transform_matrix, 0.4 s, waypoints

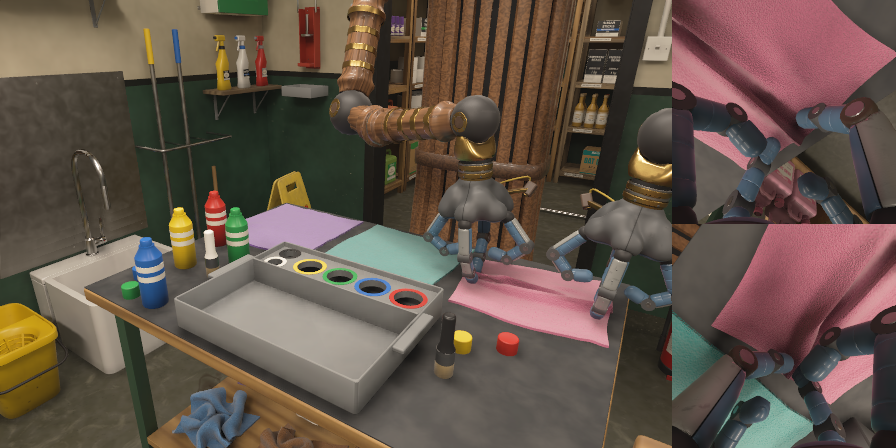R 429 179 21, 1 12 -99, 100 0 1, 1, tips 0 1 171, 34 0 132, 1 22 180, -34 0 132. L 438 391 22, 9 -13 -99, -100 1 -9, 32, tips 0 32 177, 35 0 132, 0 -20 179, -34 0 132. Base. Camera 1231 398 428, -77 -52 -37, -56 83 0
right matrix: 0.000 1.000 0.006 0.429 0.993 -0.001 0.120 0.179 0.120 0.006 -0.993 0.021; gripper: 0.001; thumb: 0.000 0.001 0.171; index: 0.034 0.000 0.132; middle: 0.001 0.022 0.180; ring: -0.034 0.000 0.132
left matrix: -0.017 -0.996 0.087 0.438 -0.992 0.006 -0.127 0.391 0.126 -0.089 -0.988 0.022; gripper: 0.032; thumb: 0.000 0.032 0.177; index: 0.035 0.000 0.132; middle: 0.000 -0.020 0.179; ring: -0.034 0.000 0.132
base: 0.000 0.000 0.000

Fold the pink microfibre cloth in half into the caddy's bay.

right matrix: -0.001 1.000 0.001 0.427 0.993 0.000 0.119 0.179 0.119 0.001 -0.993 0.020; gripper: 0.000; thumb: 0.000 0.004 0.170; index: 0.034 0.000 0.133; middle: 0.000 0.011 0.176; ring: -0.034 0.000 0.133
left matrix: -0.017 -0.996 0.089 0.444 -0.992 0.005 -0.126 0.392 0.125 -0.090 -0.988 0.022; ring: -0.034 0.000 0.133
